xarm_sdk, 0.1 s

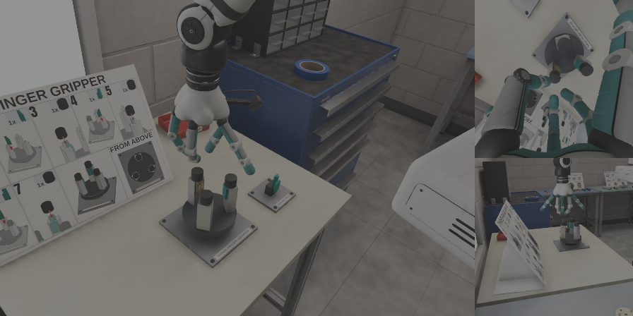R 528 256 190, 0 0 -100, -5 100 0, 25, tips 0 -21 143, 111 -36 131, 12 17 144, -12 17 144, -111 -36 131. Base. Camera 45 566 616, 61 -52 -60, -59 -80 9
arm.set_servo_cartesian([528.0, 255.6, 189.5, -179.9, 0.0, -177.1])
arm.set_gripper_position(136)
arm.move_thumb(0.0, -21.2, 143.3)
arm.move_index(111.3, -35.8, 130.6)
arm.move_middle(11.8, 16.6, 143.8)
arm.move_ring(-11.8, 16.6, 143.8)
arm.move_little(-111.3, -35.9, 130.6)
base.move(0.0, 0.0, 0.0)

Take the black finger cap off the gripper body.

arm.set_servo_cartesian([528.2, 258.4, 181.4, -180.0, 0.0, -177.1])
arm.set_gripper_position(199)
arm.move_thumb(0.0, -28.0, 146.1)
arm.move_index(112.2, -36.5, 128.9)
arm.move_middle(15.4, 21.5, 146.7)
arm.move_ring(-15.4, 21.5, 146.7)
arm.move_little(-112.2, -36.5, 128.9)
base.move(-0.2, -0.2, 0.0)
